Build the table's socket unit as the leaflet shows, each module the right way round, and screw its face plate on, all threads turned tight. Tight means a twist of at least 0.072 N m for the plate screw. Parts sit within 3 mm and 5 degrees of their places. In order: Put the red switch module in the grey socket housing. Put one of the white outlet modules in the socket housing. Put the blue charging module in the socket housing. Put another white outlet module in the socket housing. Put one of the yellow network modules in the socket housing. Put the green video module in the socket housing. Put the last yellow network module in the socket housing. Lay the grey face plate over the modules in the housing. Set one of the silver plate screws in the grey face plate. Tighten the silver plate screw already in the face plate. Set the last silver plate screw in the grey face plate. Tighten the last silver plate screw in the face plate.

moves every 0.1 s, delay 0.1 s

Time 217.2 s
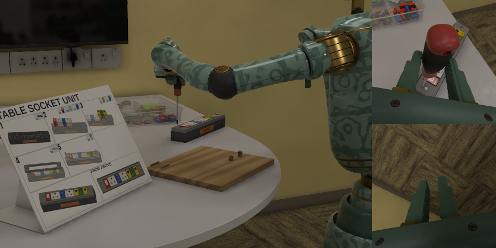C513 R632610870501600499464500407013e693551833 L494586752517555581598500479033e527568650

L506501499
L506502499
L504503499
L502502499
L500503500
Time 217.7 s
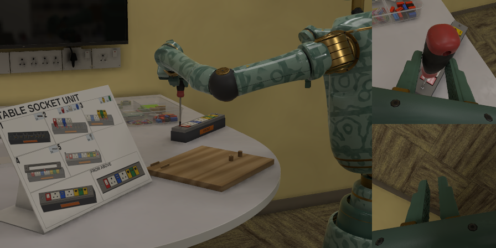C513 R632610870501600499464500407013e693551833 L496588752517555581598500480033e527570648

L500504500
L501505500
L500505499
L500506499
L500499500
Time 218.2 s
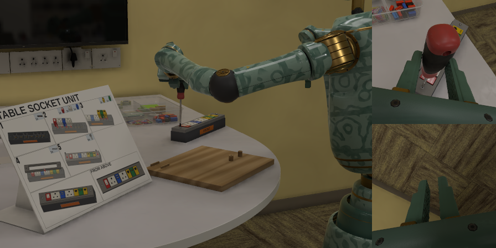C513 R632610870501600500464500407013e693551833 L497589752517555582598500479033e527571648

hold
hold
hold
hold
hold
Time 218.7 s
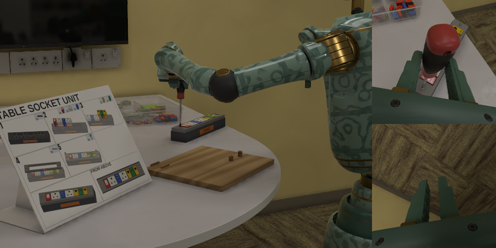C513 R632610870501600500464500407013e693551833 L497589752517555581598500479033e527570648

L500501499500507501500
L500502499500515501500
L500502499499516500500
L501502500499513501500
L501502500499507501500
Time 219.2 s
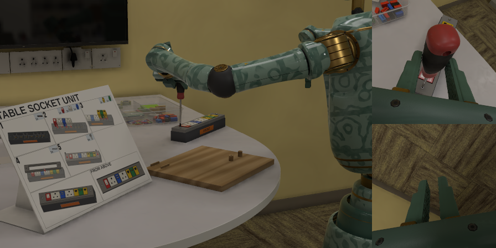C513 R632610870501600500464500407013e693551833 L496589752532555577593500462033e526568654

L501502500500503501500
hold
hold
L500496500500498500500
L500490499500495500500
L500480495500495501500
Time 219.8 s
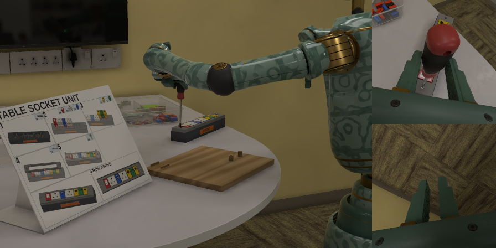C513 R632610870501600499464500407013e693551833 L497589752534555576591500460033e526567656

L500476490499496501500
L497484485496493500500
L495495483494488500500
L495501481492485501500
L496501480491484501500
